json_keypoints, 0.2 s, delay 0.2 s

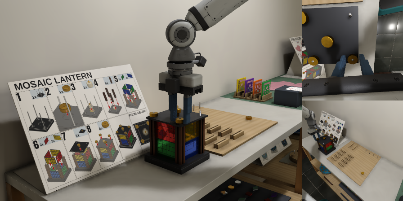R 544 346 155, 0 -1 -100, -99 11 0, 32. Camera 119 1107 423, 55 -80 -24, -83 -56 -2
{"arm": {"points": [543.8, 346.9, 274.9, 570.3, 343.4, 155.0, 518.3, 348.9, 154.7]}}

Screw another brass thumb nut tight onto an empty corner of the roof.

{"arm": {"points": [543.0, 346.9, 275.4, 560.1, 344.5, 155.5, 527.0, 348.1, 155.4]}}
